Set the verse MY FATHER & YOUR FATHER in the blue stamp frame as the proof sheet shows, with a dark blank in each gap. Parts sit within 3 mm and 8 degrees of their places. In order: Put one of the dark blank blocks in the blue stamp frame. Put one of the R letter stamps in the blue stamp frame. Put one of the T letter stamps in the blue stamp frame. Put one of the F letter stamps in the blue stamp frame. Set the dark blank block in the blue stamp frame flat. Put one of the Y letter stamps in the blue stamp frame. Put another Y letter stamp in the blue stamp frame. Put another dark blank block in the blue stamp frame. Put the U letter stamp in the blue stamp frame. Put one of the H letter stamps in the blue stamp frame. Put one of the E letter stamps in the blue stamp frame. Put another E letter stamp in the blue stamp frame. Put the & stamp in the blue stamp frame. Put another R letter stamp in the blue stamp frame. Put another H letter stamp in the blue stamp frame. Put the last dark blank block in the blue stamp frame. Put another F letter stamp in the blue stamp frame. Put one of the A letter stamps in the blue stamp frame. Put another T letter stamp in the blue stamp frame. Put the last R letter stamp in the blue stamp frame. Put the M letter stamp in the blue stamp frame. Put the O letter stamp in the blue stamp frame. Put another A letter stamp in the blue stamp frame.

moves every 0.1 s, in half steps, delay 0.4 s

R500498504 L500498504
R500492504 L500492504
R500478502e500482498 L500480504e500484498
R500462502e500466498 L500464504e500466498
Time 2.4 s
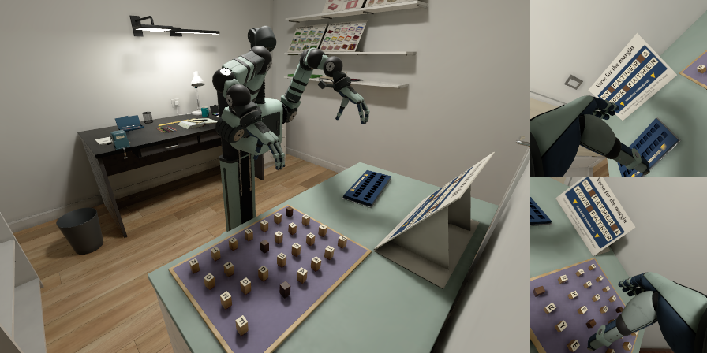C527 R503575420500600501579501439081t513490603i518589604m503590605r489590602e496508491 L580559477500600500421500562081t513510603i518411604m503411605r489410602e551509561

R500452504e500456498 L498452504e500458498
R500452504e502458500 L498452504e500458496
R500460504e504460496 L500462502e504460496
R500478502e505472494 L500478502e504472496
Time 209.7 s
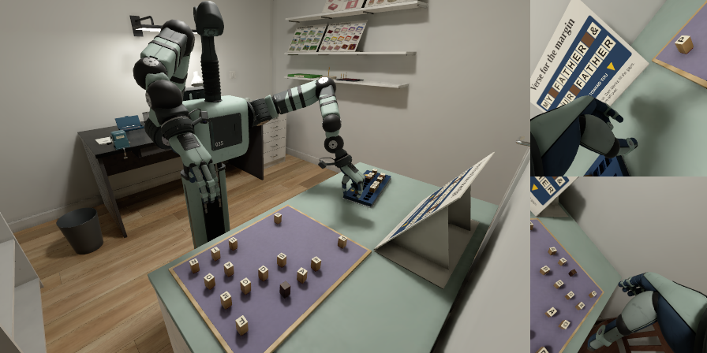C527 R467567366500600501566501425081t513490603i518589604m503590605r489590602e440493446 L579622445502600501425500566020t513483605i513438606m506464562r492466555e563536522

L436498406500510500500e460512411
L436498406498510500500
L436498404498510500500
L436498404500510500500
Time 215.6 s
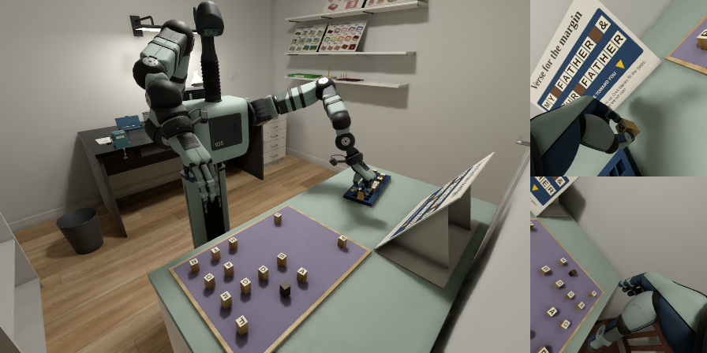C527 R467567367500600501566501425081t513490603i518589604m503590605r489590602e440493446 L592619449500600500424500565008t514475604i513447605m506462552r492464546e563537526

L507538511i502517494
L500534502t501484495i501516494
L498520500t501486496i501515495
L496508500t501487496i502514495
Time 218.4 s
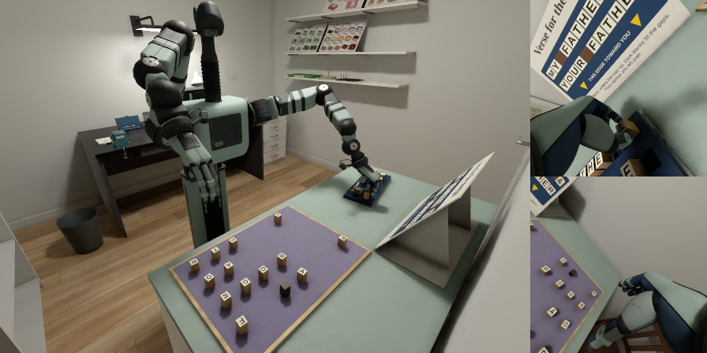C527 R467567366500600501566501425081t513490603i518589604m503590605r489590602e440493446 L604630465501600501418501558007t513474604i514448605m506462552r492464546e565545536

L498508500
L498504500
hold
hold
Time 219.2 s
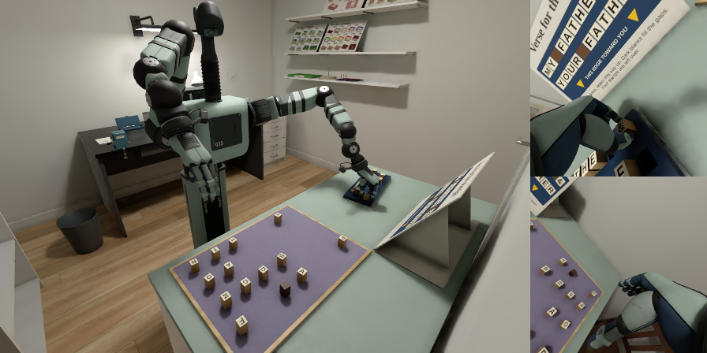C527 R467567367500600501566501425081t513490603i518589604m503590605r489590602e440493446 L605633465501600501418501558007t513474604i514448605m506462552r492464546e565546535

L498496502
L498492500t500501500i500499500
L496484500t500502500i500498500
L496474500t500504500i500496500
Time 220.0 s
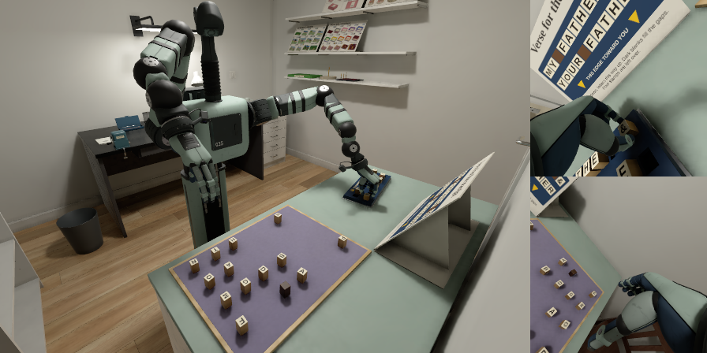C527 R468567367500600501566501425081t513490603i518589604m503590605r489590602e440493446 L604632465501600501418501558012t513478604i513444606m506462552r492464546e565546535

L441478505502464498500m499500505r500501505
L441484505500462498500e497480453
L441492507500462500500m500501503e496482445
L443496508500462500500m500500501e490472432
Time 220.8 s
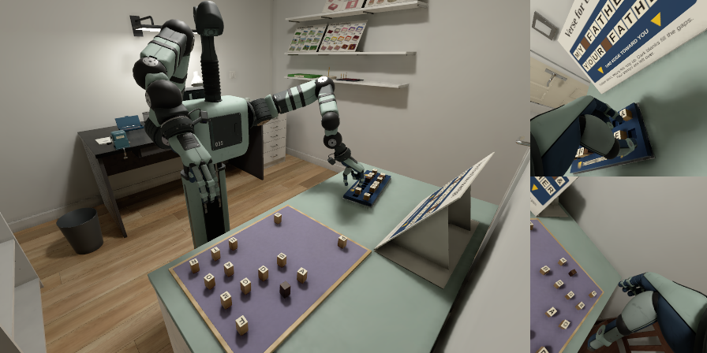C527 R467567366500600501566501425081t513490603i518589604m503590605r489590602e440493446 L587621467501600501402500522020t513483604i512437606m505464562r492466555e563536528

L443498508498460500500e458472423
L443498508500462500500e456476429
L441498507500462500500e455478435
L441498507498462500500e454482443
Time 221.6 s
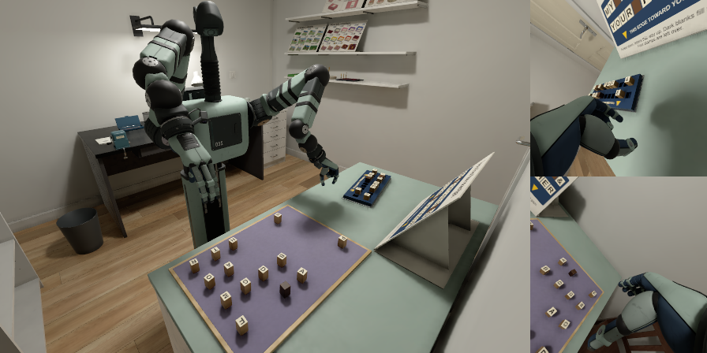C527 R467567366500600501566501425081t513490603i518589604m503590605r489590602e440493446 L563621470501600501405501467021t513484604i512437606m505464562r492466555e549523496

L443500508498462502500e459488471
L445500508500464500500e463490474
L445500508500464500500e468494478
L449500506498468502500e479498486
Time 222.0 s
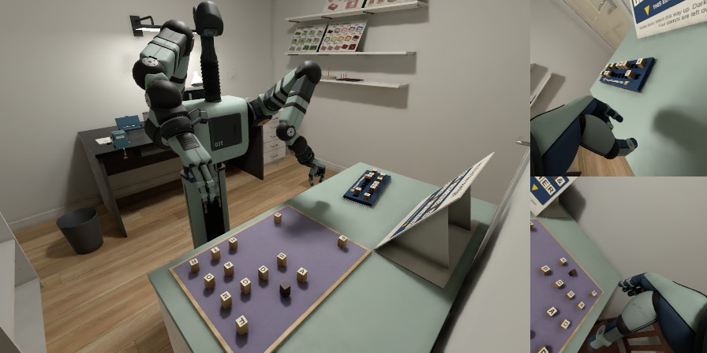C527 R467567366500600501566501425081t513490603i518589604m503590605r489590602e440493446 L551621471501600501418501443021t513484604i512437606m505464562r492466555e539520486

L463502506498476502500
L479502506500486500500
L492502503500494500500
hold
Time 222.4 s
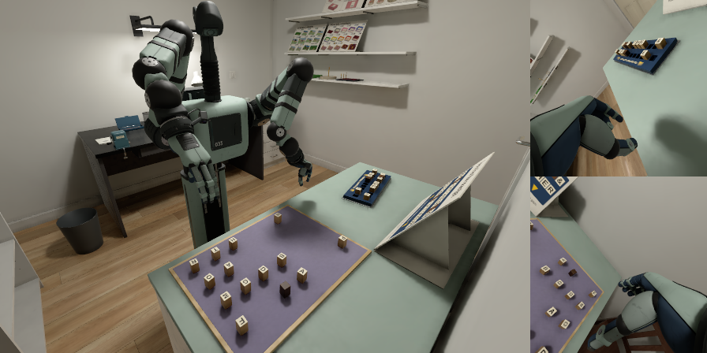C527 R467567366500600501566501425081t513490603i518589604m503590605r489590602e440493446 L539621473501600500436501423021t513484604i512437606m505464562r492466555e531517481

hold
hold
hold
hold
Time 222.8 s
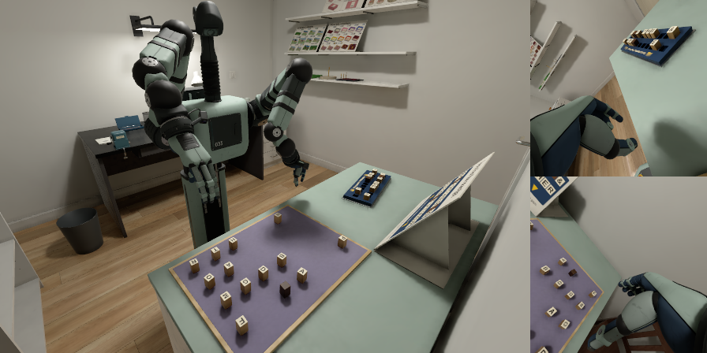C527 R467567366500600501566501425081t513490603i518589604m503590605r489590602e440493446 L535621473500600500443500418021t513484604i512437606m505464562r492466555e530517480

L500500504
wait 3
B501496497
B505485487
B510470474
B514457463
B516450457
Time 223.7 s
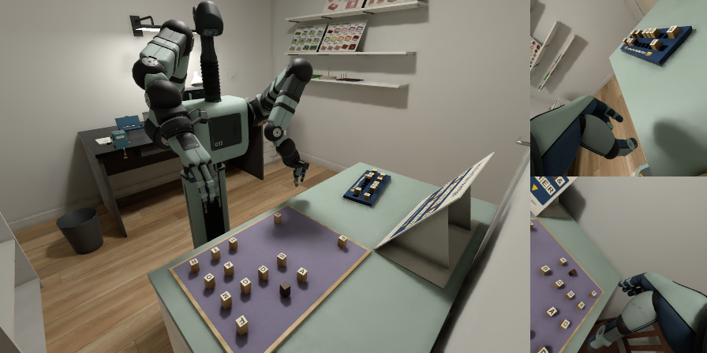C527 R467567366500600501566501425081t513490603i518589604m503590605r489590602e440493446 L535621473500600500443500418021t513484604i512437606m505464562r492466555e530517480

B516450456
B514457462
B510470474
B505486488
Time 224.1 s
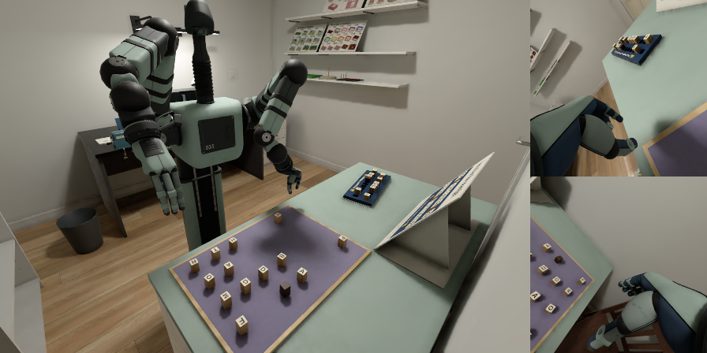C527 R449567353500600501560501420081t513490603i518589604m503590605r489590602e430493436 L525622454500600500437500423021t513484604i512437606m505464562r492466555e522518464

hold
hold
hold
hold
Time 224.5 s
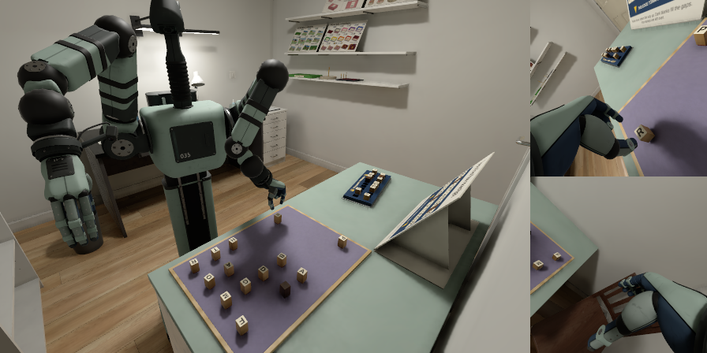C527 R423568337501600502552501415081t513490603i518589604m503590605r489590602e413493423 L510621430501600500429501429021t513484604i512437606m505464562r492466555e508517440

hold
hold
hold
hold
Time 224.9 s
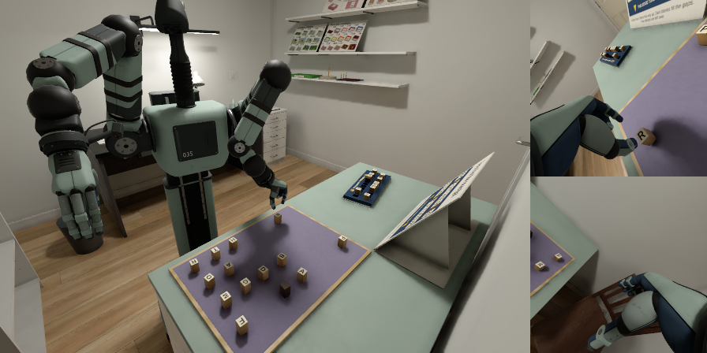C527 R426567339500600501552501415081t513490603i518589604m503590605r489590602e412493422 L511622432500600500429500429021t513484604i512437606m505464562r492466555e508517439

hold
hold
hold
hold
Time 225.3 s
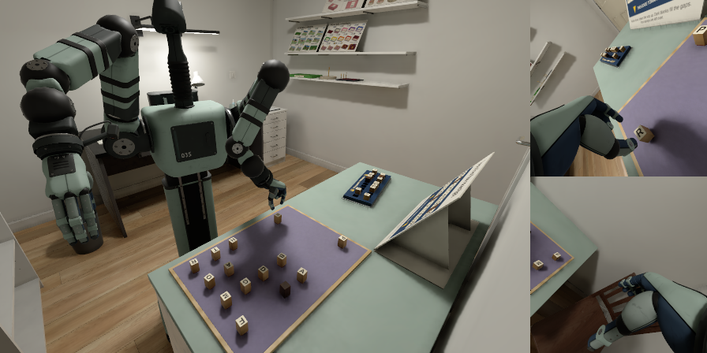C527 R425567338500600501552501415081t513490603i518589604m503590605r489590602e412493422 L511621431500600500429500429021t513484604i512437606m505464562r492466555e507517439

hold
hold
L500514500
L500528498t500499500i500502499
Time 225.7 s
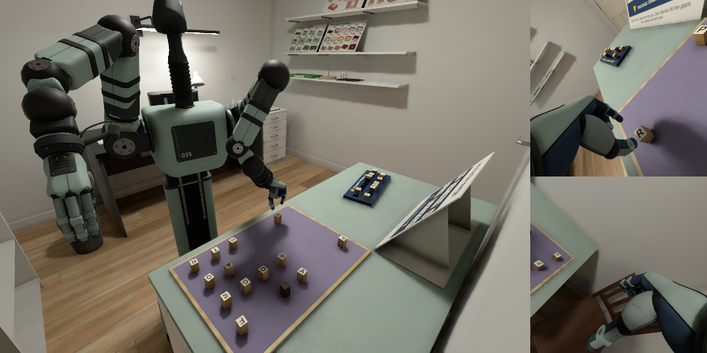C527 R425567338500600501552501415081t513490603i518589604m503590605r489590602e412493422 L511621431500600500429500429021t513484604i512437606m505464562r492466555e507517439

L500542498t500497500i500505499
L500546498t501492499i501509498m500500498r500499498
L500540500t500498500i500502500m500500501r500500501
L500530502t500498500i500501500m500500501r500500501
L500516502t500493499i501506499m500500499r500500499
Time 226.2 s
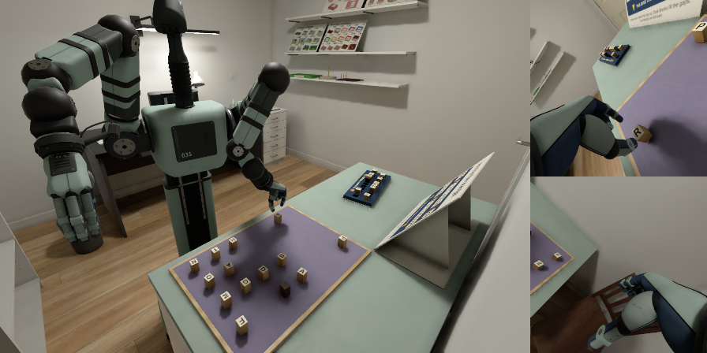C527 R425567338500600501552501415081t513490603i518589604m503590605r489590602e412493422 L511624431500600500429500429020t513483604i513438605m505464562r492466555e507520437

L500506502t500499501i500501501m500499500r500500501
Lt500497501i500502501m500500501r500500501
Lt500498500i500501500m500500501r500500501
Lt501488497i501511497m500500498r500500498
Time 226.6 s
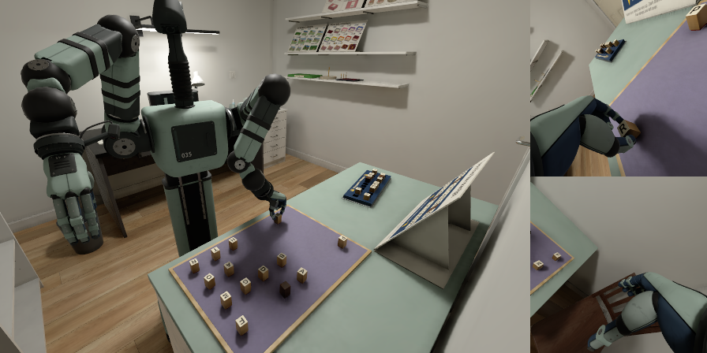C527 R425567338500600501552501415081t513490603i518589604m503590605r489590602e412493422 L511633430500600500430500429013t513479604i513443605m505464562r492466555e507527432

Lt501483494i502516494m500500497
L500498502t501483494i502516494r500500497
L500490502t501484495m500500497
L500478502r500500498
L506462503500502500500m500500497r500500498
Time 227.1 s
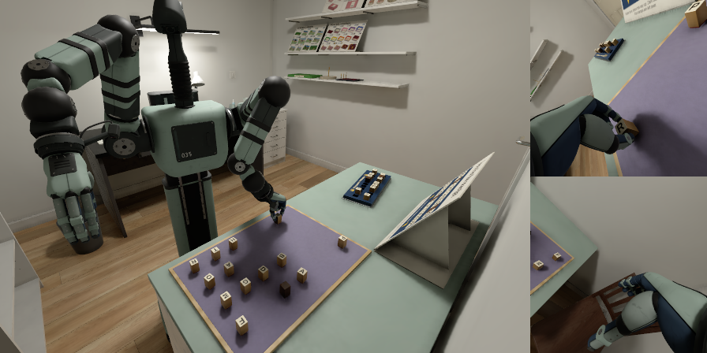C527 R425567338500600501552501415081t513490603i518589604m503590605r489590602e412493422 L511634430500600500429500429008t513475604i513446605m505463562r492466555e507527432

L518452504500506500500r500500498
L544454505500516500500m500500497r500500498
L572464506500524500500
L592476506500532500500m500500498r500499498
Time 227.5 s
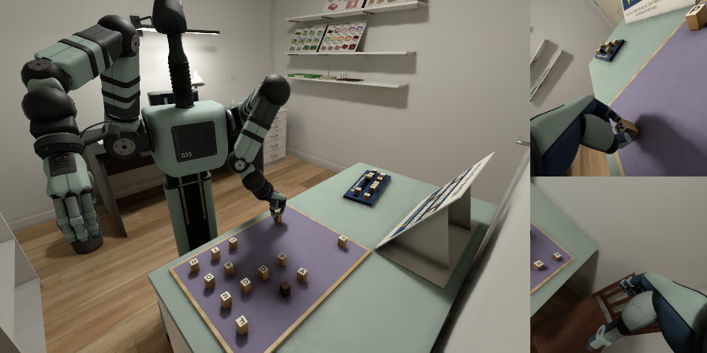C527 R425567338500600501552501415081t513490603i518589604m503590605r489590602e412493422 L511633430500600500429500429006t513474604i513447605m505463558r492466552e507526433

L604486508502536500500
L605494512502538500500m500499499r500499498e551494544
L601498513500538500500
L602500520500538498500
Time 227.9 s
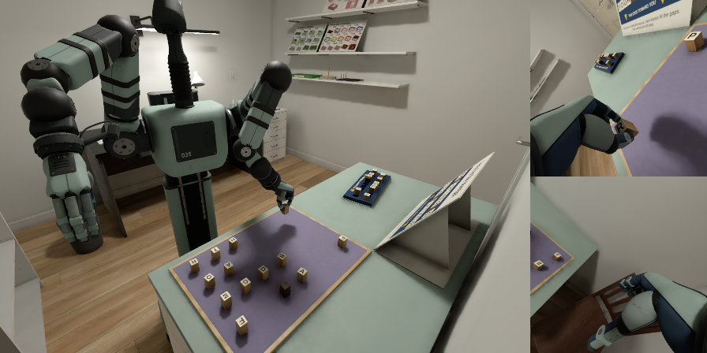C527 R425567338500600501552501415081t513490603i518589604m503590605r489590602e412493422 L520623431500600500422500437006t513474604i513447605m505463555r492466550e510517440

L600500523500538498500m500500499r500499499
L598498527500538500500
L593498533500538500500
L590500538500538500500
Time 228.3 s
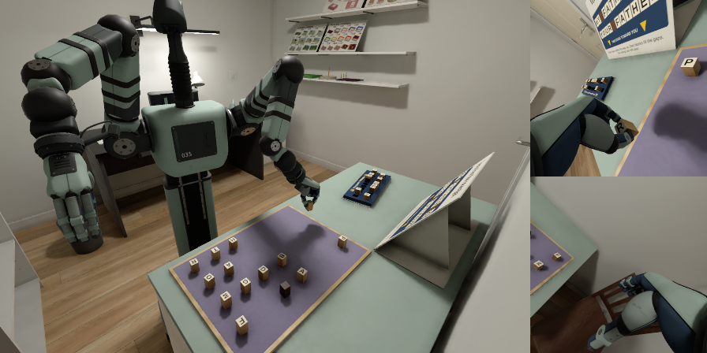C527 R425567338500600501552501415081t513490603i518589604m503590605r489590602e412493421 L541621432499600500408499460007t513474604i513447605m505463553r492465548e520515450

L588500544500538500500
L585500550500538500500
L583500554500538500500
L580500557500538500500
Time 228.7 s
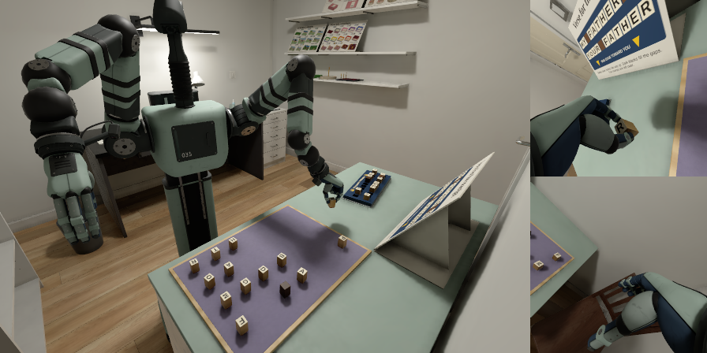C527 R425567338500600501552501415081t513490603i518589604m503590605r489590602e412493422 L562621437500600500401500486007t513474604i513447605m505463552r492464547e531515465

L577498563500538500500
L573500567500538500500e502516569
L575500571500538500500e499506530
L570498572500536498500e502504500
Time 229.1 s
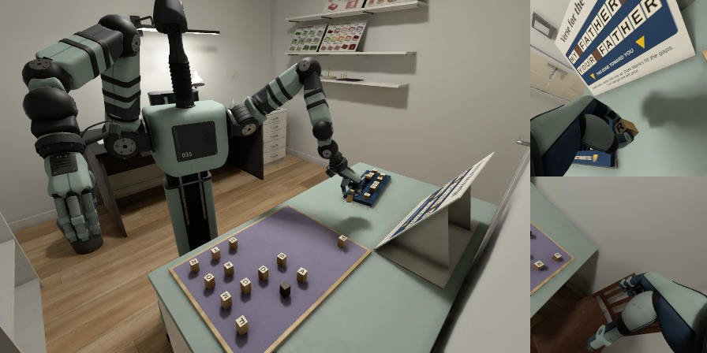C527 R425567338500600501552501415081t513490603i518589604m503590605r489590602e412493421 L581622447499600500401499513007t513474604i513447605m505463552r492464547e539517488

L569494570500536498500e511512493
L556496561498530500500e516524504
L541498547498522500500e514528516
L525498531500514500500
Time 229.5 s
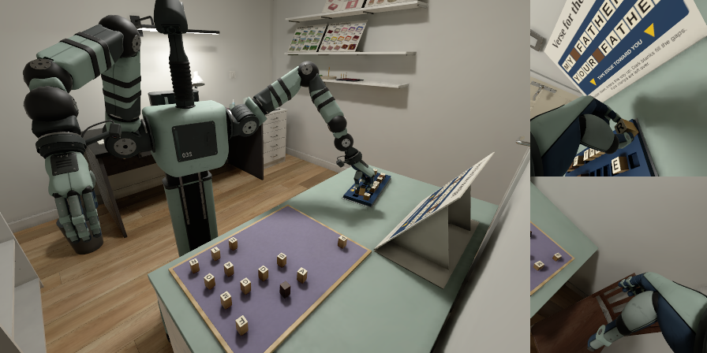C527 R425567339500600501552501415081t513490603i518589604m503590605r489590602e412493421 L598622461499600500408499539007t513474604i513447605m505463552r492464547e540521503

L512498517500508500500
L503498506
hold
L498496500500500498500
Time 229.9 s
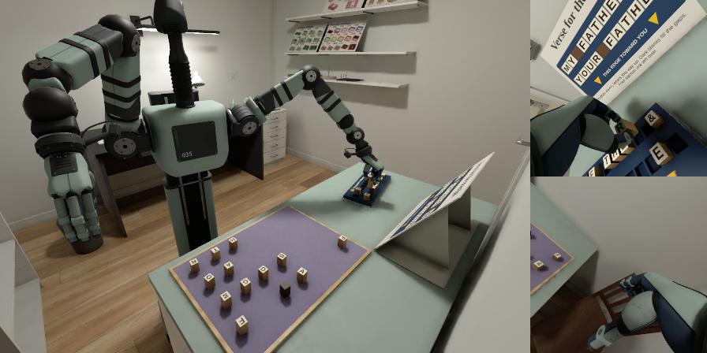C527 R425567338500600501552501415081t513490603i518589604m503590605r489590602e412493421 L610622474500600500419500558007t513474604i513447605m505463552r492464547e542524503

hold
hold
hold
hold
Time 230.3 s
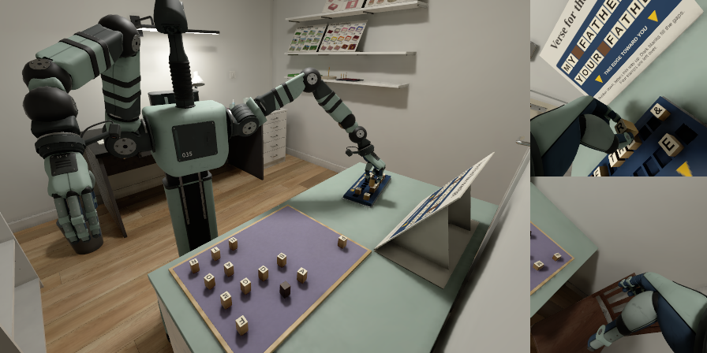C527 R425567338500600501552501415081t513490603i518589604m503590605r489590602e412493421 L613622476500600500421500561007t513474604i513447605m505463552r492464547e543526505

L494496499
L494496497
hold
hold
hold
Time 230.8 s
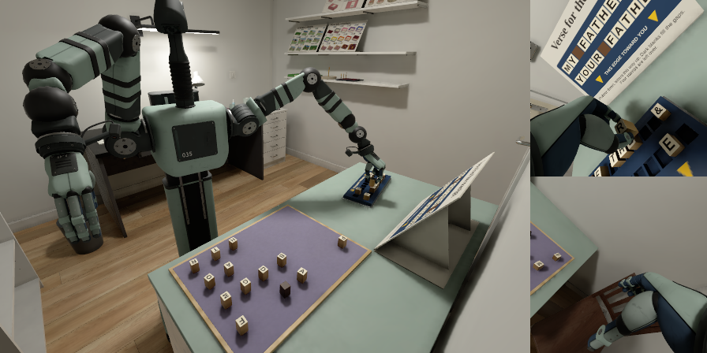C527 R425567338500600501552501415081t513490603i518589604m503590605r489590602e412493421 L613622476500600500421500561007t513474604i513447605m505463552r492464547e543526505

L496504498
L496510496500502500500
L496522496498504500500
L498530498498504500500
L498526502
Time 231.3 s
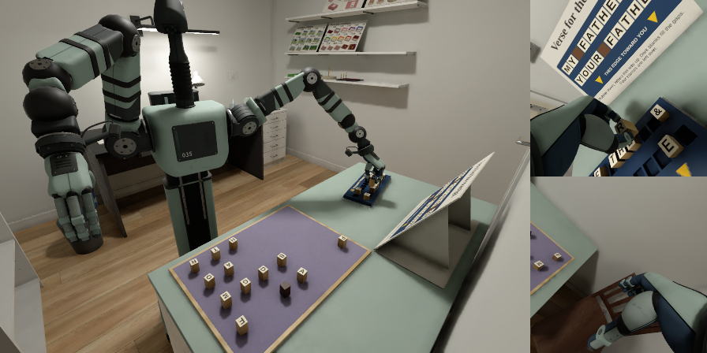C527 R425567338500600501552501415081t513490603i518589604m503590605r489590602e412493421 L612621476500600500421500561007t513474604i513447605m505463552r492464547e543526504

L498516502
hold
hold
hold
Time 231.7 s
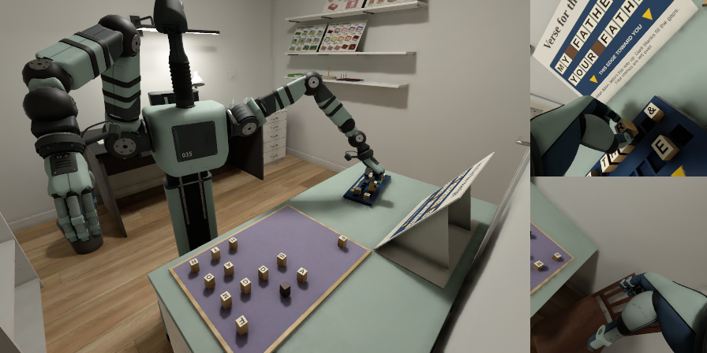C527 R425567338500600501552501415081t513490603i518589604m503590605r489590602e412493421 L612626475500600499422500563007t513474604i513447605m505463552r492464547e545529505

hold
hold
hold
hold
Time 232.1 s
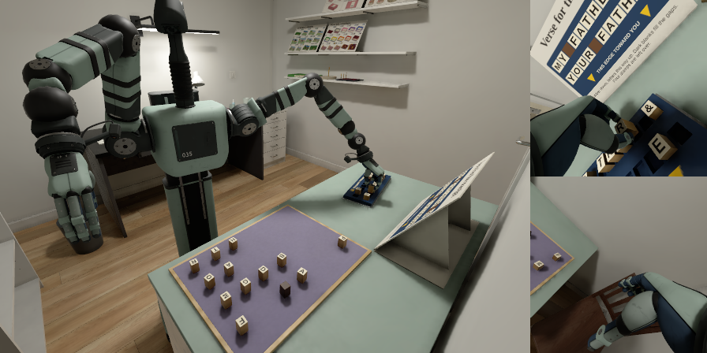C527 R425567338500600501552501415081t513490603i518589604m503590605r489590602e412493421 L612628475500600500422500563007t513474604i513447605m505463552r492464547e545531505

L498500502
L498502504
L498506504500498500500
L498506502
L498508500
L498508500
L498508502
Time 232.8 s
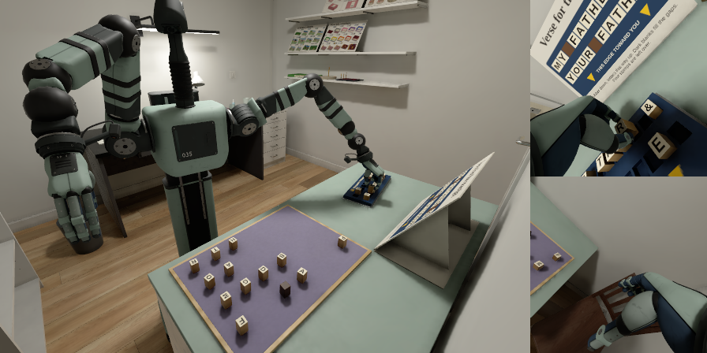C527 R425567338500600501552501415081t513490603i518589604m503590605r489590602e412493421 L612629475500600500422500563007t513474604i513447605m505463552r492464547e546531505

L498508502
L496508500
L496508500
L498504502
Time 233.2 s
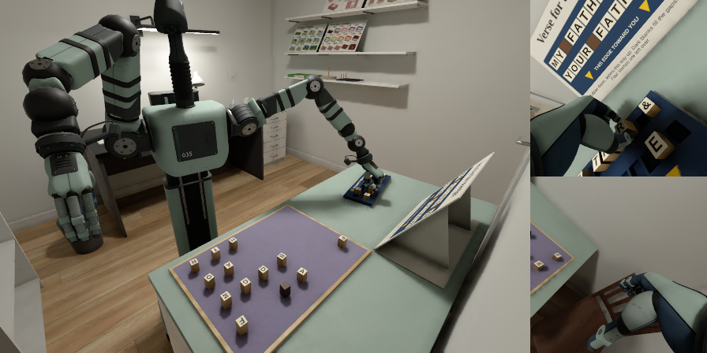C527 R425567338500600501552501415081t513490603i518589604m503590605r489590602e412493421 L612631475500600500422500562007t513474604i513447605m505463552r492464547e546533505

L498500502
hold
hold
L498498502t500492498i501508498
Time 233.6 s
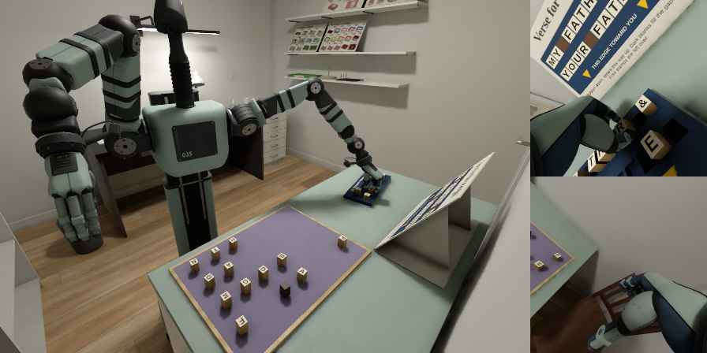C527 R425567338500600501552501415081t513490603i518589604m503590605r489590602e412493421 L612633475500600500422500562007t513474604i513447605m505463552r492464547e547534505

L498500500t500499500i500501500
Lt500501500i500499500
hold
L498496502t500501500i500499500
L498492502i500499500
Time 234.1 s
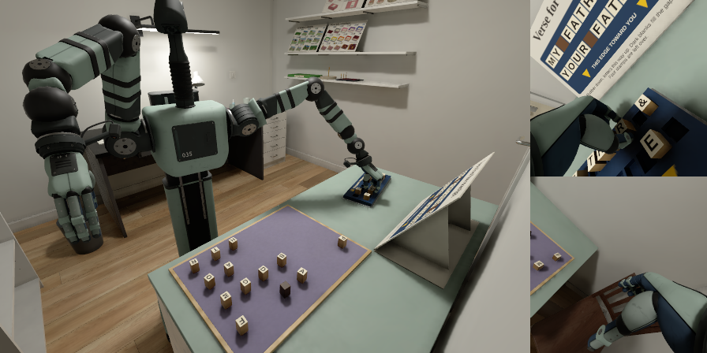C527 R425567338500600501552501415081t513490603i518589604m503590605r489590602e412493421 L612634475500600500422500562007t513474604i513446605m505463552r492464547e547534505

L496484502t500503500i500497500
L496474500
L493460493t500503500m500501502r500501502
L486452480m500500505r500501504
L471454456500502500500t500504500i500496500m500500506r500501505
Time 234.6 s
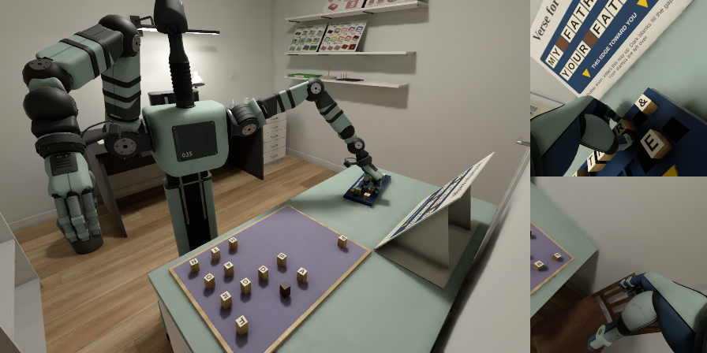C527 R425567338500600501552501415081t513490603i518589604m503590605r489590602e412493421 L612633475500600500422500562010t512476605i513444605m505463552r492464547e547534505

L457464431m500500505r500501505
L444474407500502500500m500500505r500501504e484464460
L435488396500502500500t500502500r500501503
L428494391500504500500
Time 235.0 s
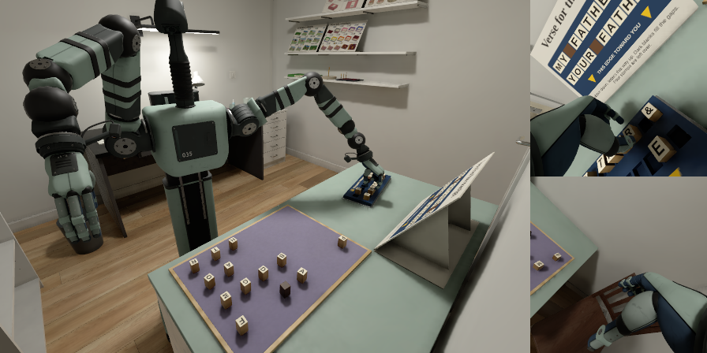C527 R425567338500600501552501415081t513490603i518589604m503590605r489590602e412493421 L612627474500600500422500562014t512479605i513442605m505463554r492465548e545528504

L424496391m500500501r500500501
L419496394500504500500
L417496400
L410498403500504498500
